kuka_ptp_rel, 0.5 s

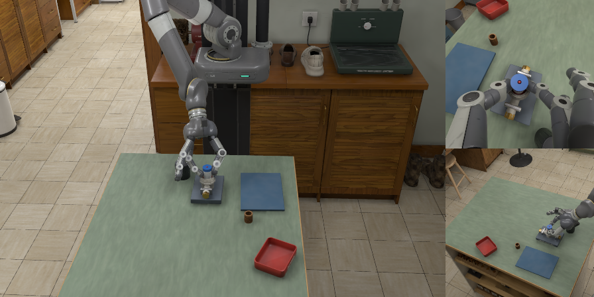R joints 54 47 44 136 7 -32 53, 596 -22 87, 68 20 -71, 28 -96 0, 20, tips 0 -24 175, 30 94 176, 0 19 178, -30 95 176. Torso joints 828. Camera 1872 132 996, -84 -7 -54, -6 100 -2

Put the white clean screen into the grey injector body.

PTP_REL {A1 0.05, A2 -0.02, A3 0.03, A4 0.03, A5 -0.03, A6 0.01, A7 0.01}
GRIP(27.0)
SET_thumb({thumb_x 0.0, thumb_y -12.7, thumb_z 2.9})
SET_middle({middle_x 0.0, middle_y 16.0, middle_z 4.9})
